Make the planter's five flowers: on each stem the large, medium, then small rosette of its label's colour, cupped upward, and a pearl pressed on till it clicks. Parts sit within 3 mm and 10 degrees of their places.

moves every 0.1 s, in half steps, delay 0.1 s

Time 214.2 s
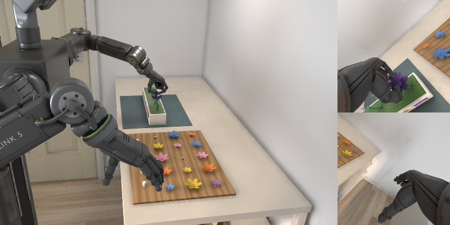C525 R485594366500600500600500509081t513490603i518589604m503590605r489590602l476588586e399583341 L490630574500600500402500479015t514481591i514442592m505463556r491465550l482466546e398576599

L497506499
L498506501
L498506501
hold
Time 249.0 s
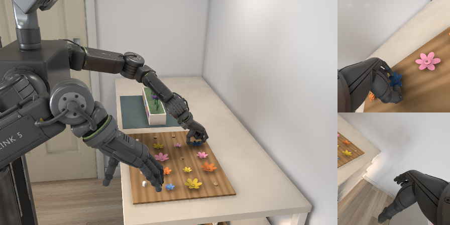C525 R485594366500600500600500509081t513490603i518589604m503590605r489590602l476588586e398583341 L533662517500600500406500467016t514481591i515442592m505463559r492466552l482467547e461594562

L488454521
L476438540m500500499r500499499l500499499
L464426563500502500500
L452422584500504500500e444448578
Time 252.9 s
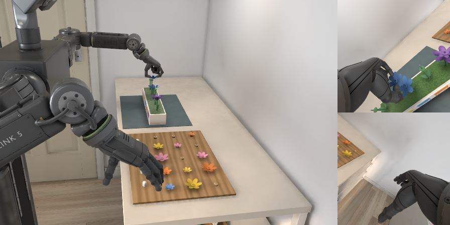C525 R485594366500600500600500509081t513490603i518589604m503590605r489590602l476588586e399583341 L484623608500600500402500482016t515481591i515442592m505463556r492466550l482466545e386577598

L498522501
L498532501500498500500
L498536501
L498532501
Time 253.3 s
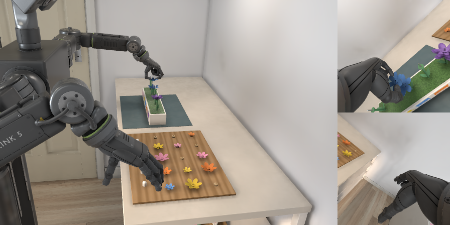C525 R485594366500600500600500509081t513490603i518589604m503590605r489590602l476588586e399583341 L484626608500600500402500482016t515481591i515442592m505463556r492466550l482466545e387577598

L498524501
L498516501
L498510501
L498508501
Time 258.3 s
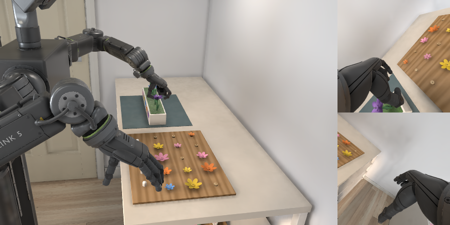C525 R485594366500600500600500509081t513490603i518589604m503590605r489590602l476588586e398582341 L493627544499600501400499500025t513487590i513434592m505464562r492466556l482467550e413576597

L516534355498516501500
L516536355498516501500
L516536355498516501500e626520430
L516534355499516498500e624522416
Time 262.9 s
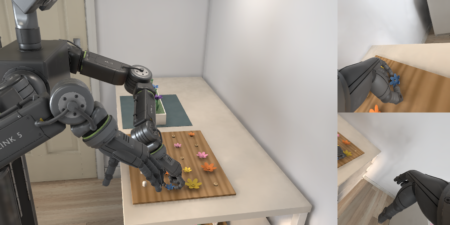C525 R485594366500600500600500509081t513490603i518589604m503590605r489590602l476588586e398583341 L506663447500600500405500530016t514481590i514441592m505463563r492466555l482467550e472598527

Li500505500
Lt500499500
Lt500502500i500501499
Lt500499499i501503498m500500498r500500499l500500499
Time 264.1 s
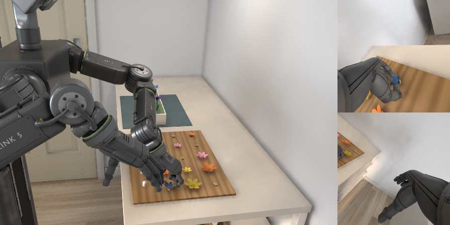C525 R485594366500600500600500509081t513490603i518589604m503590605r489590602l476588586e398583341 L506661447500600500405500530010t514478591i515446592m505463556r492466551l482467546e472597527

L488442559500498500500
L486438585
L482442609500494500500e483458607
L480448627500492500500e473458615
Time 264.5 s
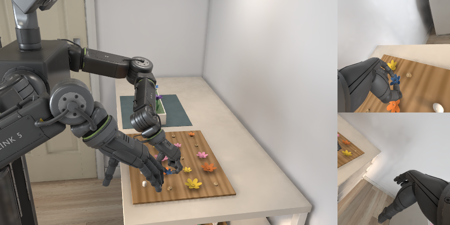C525 R485594366500600500600500509081t513490603i518589604m503590605r489590602l476588586e398583341 L505652457500600500404500529010t514478591i515446593m505463556r492465550l482466545e472592535

L477454637500490500500e461458623
L477458643501488502500e449460625
L477460645501486502500
L477462645501484502500
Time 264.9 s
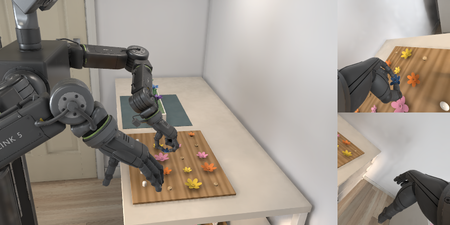C525 R485594366500600500600500509081t513490603i518589604m503590605r489590602l476588586e398583341 L502645478500600500403500524010t514478591i515446593m505463556r492465550l482466545e467585555

L477462645500484500500
L477462645502484499500e409466607
L475462646503486501500
L475462646503486501500
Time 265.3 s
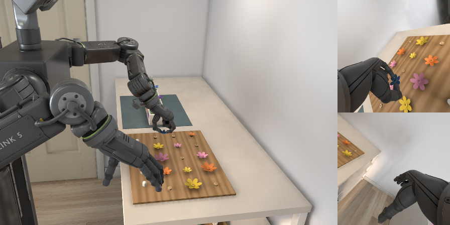C525 R485594366500600500600500509081t513490603i518589604m503590605r489590602l476588586e398583341 L499639501501600500401501515010t514478591i515446593m505463556r492465550l482466545e454581574

L477460645501484502500
L477460645500484500500
L477460645500484500500e372484564
L477462645500484500500e371486554
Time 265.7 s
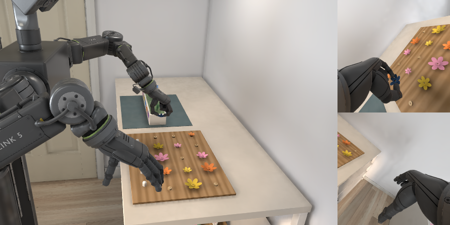C525 R485594366500600500600500509081t513490603i518589604m503590605r489590602l476588586e399584341 L496632523500600500400500507010t514478591i515446593m505463556r492465550l482466545e436577589

L477462643501484502500
L477462643501484502500
L477462643502486499500
L477462643502486499500
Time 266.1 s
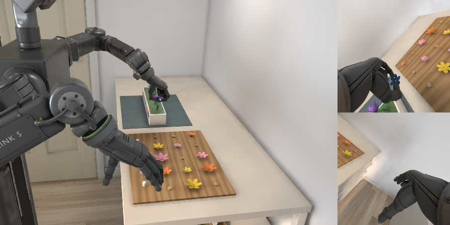C525 R485594366500600500600500509081t513490603i518589604m503590605r489590602l476588586e398583341 L492626546500600500400500499010t514478591i515446593m505463556r492465550l482466545e415575597

L477464643502484499500
L477466645500484500500
L477470645500484500500e426510500
L477476645500486500500e437512494
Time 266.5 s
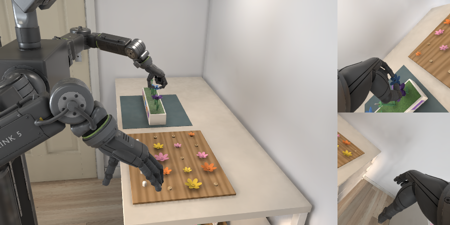C525 R485594366500600500600500509081t513490603i518589604m503590605r489590602l476588586e398583341 L489621569500600500400500490010t514478591i515446593m505463556r492465550l482466545e399575599

L477484645502488499500e447512495
L477492639502490499500e459508493
L478502630502492499500e471508495
L479512613
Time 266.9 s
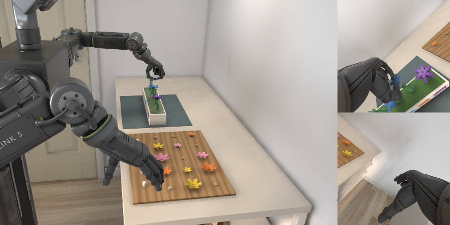C525 R485594366500600500600500509081t513490603i518589604m503590605r489590602l476588586e399583341 L486619592500600500401500484010t514478591i515446593m505463556r492465550l482466545e389577598

L484520590
L488522565
L493520541500498500500
L494514521
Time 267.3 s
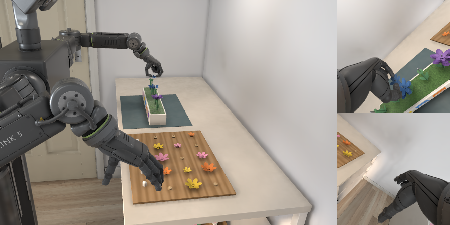C525 R485594366500600500600500509081t513490603i518589604m503590605r489590602l476588586e399583341 L484622607500600500402500483010t514478591i515446593m505463556r492465550l482466545e387578598

L496508508
hold
hold
hold
hold
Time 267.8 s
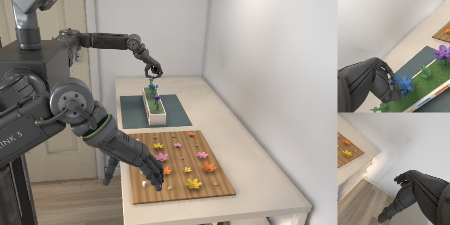C525 R485594366500600500600500509081t513490603i518589604m503590605r489590602l476588586e399583341 L484623608500600500402500482010t514478591i515446593m505463556r492465550l482466545e387578598

hold
L499498498
L499498496
hold
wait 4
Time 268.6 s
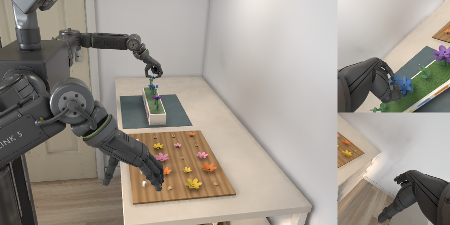C525 R485594366500600500600500509081t513490603i518589604m503590605r489590602l476588586e399583341 L484623608500600500402500482010t514478591i515446593m505463556r492465550l482466545e387578598

hold
L498510501
L498520501500498500500
L498532501500496500500
L498534501
L498532501
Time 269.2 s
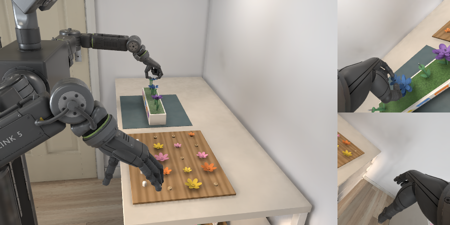C525 R485594366500600500600500509081t513490603i518589604m503590605r489590602l476588586e399583341 L484626608500600500402500481010t514478591i515446593m505463556r492465550l482466545e387578598

L498524501
L500516500
L497512499
L497508499
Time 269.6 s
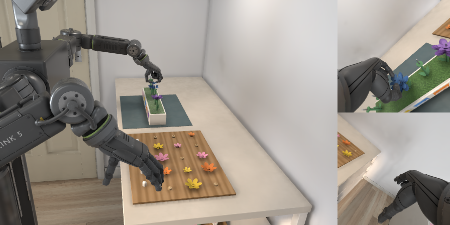C525 R485594366500600500600500509081t513490603i518589604m503590605r489590602l476588586e399583341 L484630608500600500402500480010t514478591i515446593m505463556r492465550l482466545e387578598

L497506499
L497506499
L498506501
hold
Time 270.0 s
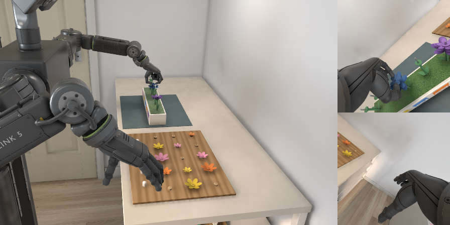C525 R485594366500600500600500509081t513490603i518589604m503590605r489590602l476588586e399583341 L484632608500600500402500480010t514478591i515446593m505463556r492465550l482466545e387578598

hold
hold
hold
L497504499
L497508499
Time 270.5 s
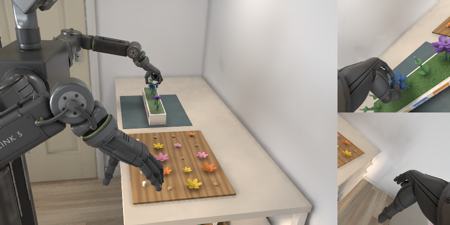C525 R485594366500600500600500509081t513490603i518589604m503590605r489590602l476588586e399583341 L484632608500600500402500480010t514478591i515446593m505463556r492465550l482466545e387578598

hold
hold
hold
hold
Lt500498499i500504498
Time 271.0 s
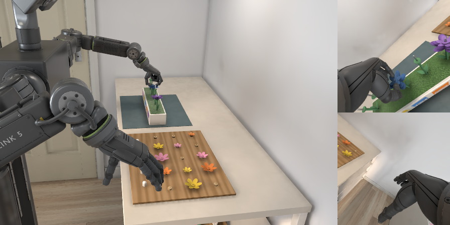C525 R485594366500600500600500509081t513490603i518589604m503590605r489590602l476588586e399583341 L484633608500600500402500480010t514478591i515446593m505463556r492465550l482466545e388578598

Lt499504500i500497499m500500503r500500502l500500501
Lt498509500i499488499m500500505
Lt498511500i498486499m500500505r500502503l501502503
Lt499508500i498489500m500500504r500502503
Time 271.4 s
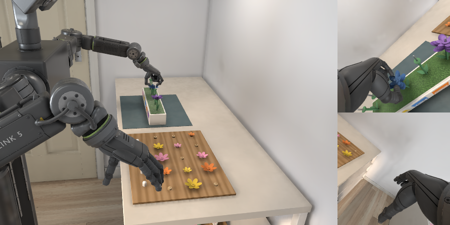C525 R485594366500600500600500509081t513490603i518589604m503590605r489590602l476588586e399583341 L484633608500600500402500480020t513484591i514439592m505463559r492466552l482466546e388578598

Li499495500r500501502l500501502
hold
Lr500499501l500500501
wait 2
L499496498l500499501
hold
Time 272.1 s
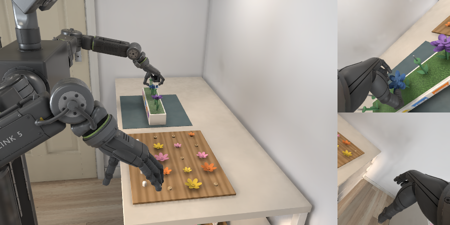C525 R485594366500600500600500509081t513490603i518589604m503590605r489590602l476588586e399583341 L484633608500600500402500480030t513489591i513431592m505463562r492466555l482468549e388578598

L499494498
L498490501
L499478496
L499460490
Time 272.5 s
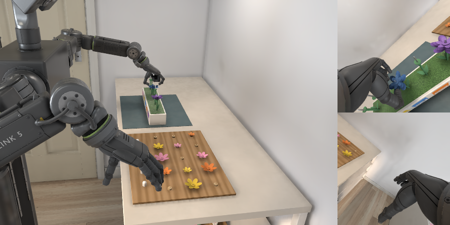C525 R485594366500600500600500509081t513490603i518589604m503590605r489590602l476588586e399583341 L484633608500600500402500480030t513489591i513431592m505463562r492466555l482467550e388578598

L500444475
L504434454
L508436430
L510446404
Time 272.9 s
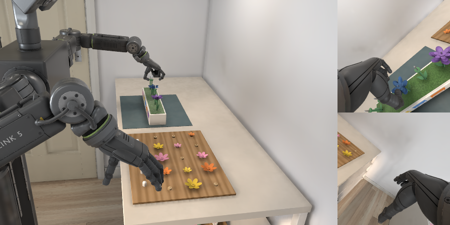C525 R485594366500600500600500509081t513490603i518589604m503590605r489590602l476588586e399583341 L484624604500600500402500480030t513489591i513431592m505463562r492466555l482467550e387577598

L513464382
L515484368
L515502362
L515514358500502500500
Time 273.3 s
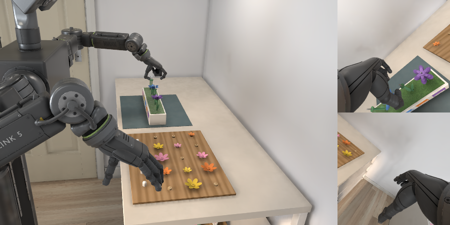C525 R485594366500600500600500509081t513490603i518589604m503590605r489590602l476588586e399583341 L487619585500600500402500480030t513489591i513431592m505463562r492466555l482467550e389576598

L515524358
L516530360
Re502500499 L514538360e597492495
L515542362
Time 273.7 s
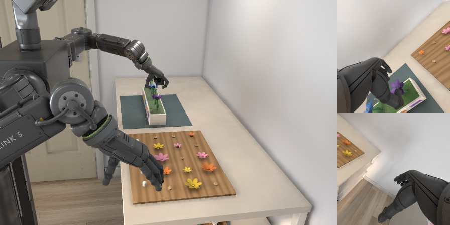C525 R485594366500600500600500509081t513490603i518589604m503590605r489590602l476588586e399583341 L489623563500600501402500481030t513489591i513431592m505463562r492466555l482467550e400576599

L515546362
L513548365
L513550365
L513548365498502501500e636514446
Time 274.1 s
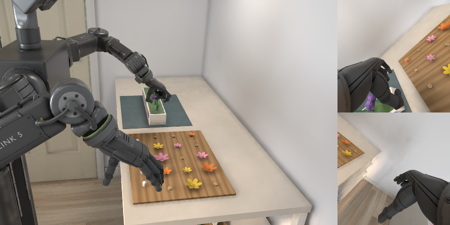C525 R485594366500600500600500509081t513490603i518589604m503590605r489590602l476588586e399583341 L492630541500600501402500481030t513489591i513431592m505463562r492466555l482467550e419575596

L515550364e643500430
L515550364e643486411
L513550365e643470392
L514550366e637462374
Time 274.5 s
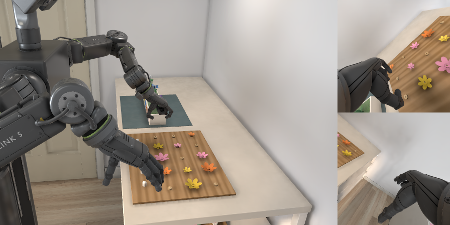C525 R485594366500600500600500509081t513490603i518589604m503590605r489590602l476588586e399583341 L495638519499600500402499481030t513489591i513431592m505463562r492466555l482467550e441576585

L512550373e623456363
L513550382e604464359
L510546397499502498500e580482374
L508544417
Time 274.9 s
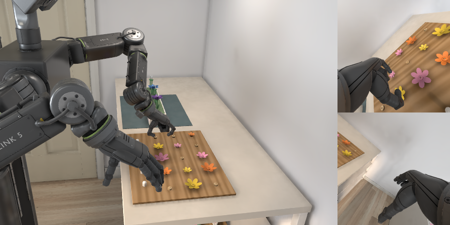C525 R485594366500600500600500509081t513490603i518589604m503590605r489590602l476588586e399583341 L497647498499600500402499481030t513489591i513431592m505463562r492466555l482467550e462570565

L505534439
L502526463
L500516481
hold
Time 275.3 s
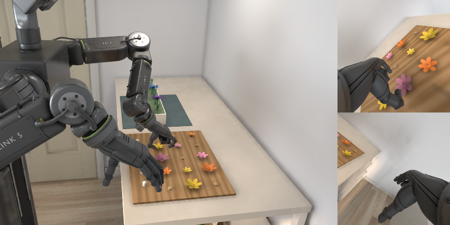C525 R485594366500600500600500509081t513490603i518589604m503590605r489590602l476588586e399583341 L498653489500600500402500482030t513489591i513431592m505463562r492466555l482467550e469571551

hold
L498500501
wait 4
L497498503
hold
hold
hold
L499512504
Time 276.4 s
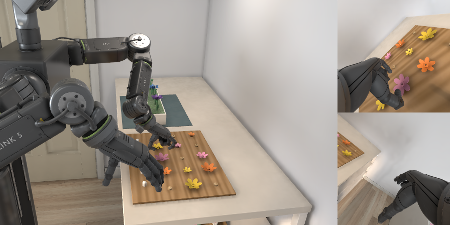C525 R485594366500600500600500509081t513490603i518589604m503590605r489590602l476588586e399583341 L498653488500600500402500482030t513489591i513431592m505463562r492466555l482467550e469572550

L499526504
L499540504
L499544503e504528488
L499538503
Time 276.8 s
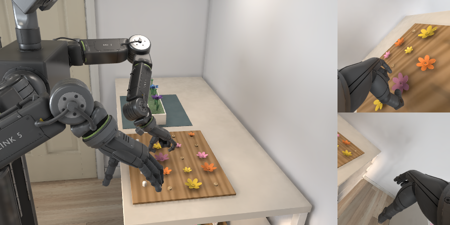C525 R485594366500600500600500509081t513490603i518589604m503590605r489590602l476588586e399583341 L498656488500600500402500482030t513489591i513431592m505463562r492466555l482467550e470575550

L499528503
L497518503
hold
L498502501
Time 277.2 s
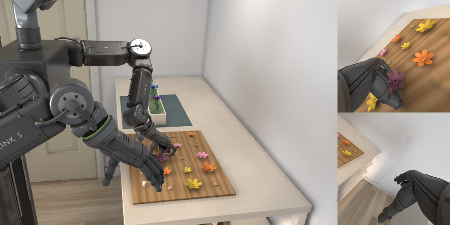C525 R485594366500600500600500509081t513490603i518589604m503590605r489590602l476588586e398583341 L498662489500600500402500482030t513489591i513431592m505463562r492466555l482467550e470578549

hold
L498498501500498500500
hold
hold
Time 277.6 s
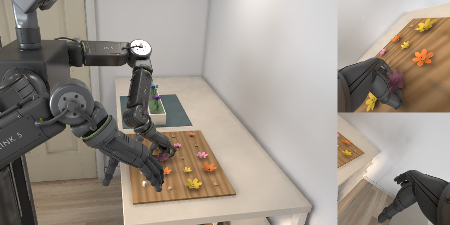C525 R485594366500600500600500509081t513490603i518589604m503590605r489590602l476588586e398583341 L498662488500600500402500482030t513489591i513431592m505463562r492466555l482467550e470578549

hold
Lt501494500i501505500
hold
Li501505500
Li500505500
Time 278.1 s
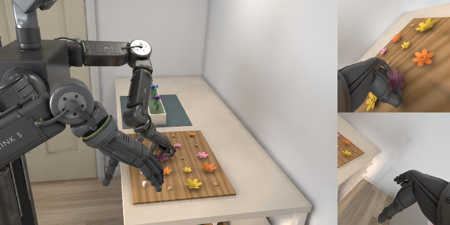C525 R485594366500600500600500509081t513490603i518589604m503590605r489590602l476588586e398583341 L498662489500600500402500481024t513485591i513435592m505463562r492466555l482467550e470578549

Li500505500
L499500503t500498500
Lt500497500
Lt500496499
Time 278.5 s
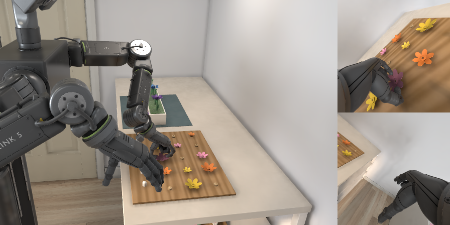C525 R485594366500600500600500509081t513490603i518589604m503590605r489590602l476588586e398583341 L498662489500600500402500481021t513484591i514438592m505463562r492466555l482467550e470578549

Lt500498499i500503499
Lt500497499i501505499m500500497r499500498l500500498
L499500503i501505498
L498496501m500500497r500500497l500500498
L498492501m500500497l500500498
L499486503
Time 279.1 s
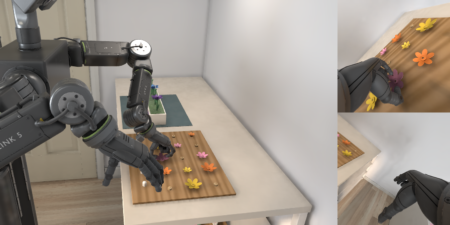C525 R485594366500600500600500509081t513490603i518589604m503590605r489590602l476588586e398583341 L498662489500600500402500481021t514484591i514439592m505463559r492466553l482467548e470578549

L497476510m500500498r500499498l500500498
L496462518
L494448538e483454537
L489436561
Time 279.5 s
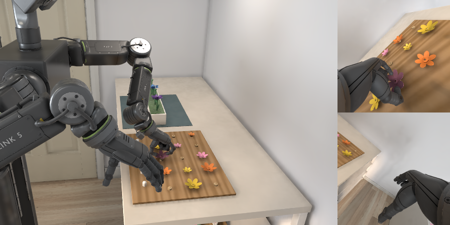C525 R485594366500600500600500509081t513490603i518589604m503590605r489590602l476588586e398583341 L498659489500600500402500481021t513484591i514439592m505463557r492466551l482467546e469576550

L487430587
L482430609
L481432625e409444617
L478436634m500500499r500499499l500499499e392452617
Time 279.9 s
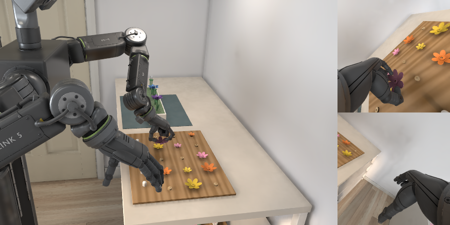C525 R485594366500600500600500509081t513490603i518589604m503590605r489590602l476588586e398583341 L497649501500600500402500481021t513484591i514439592m505463557r492465550l482467546e463568563

L477438639e371474619
L478438641e351508620
L478440641e337532612
L478440642e333546592
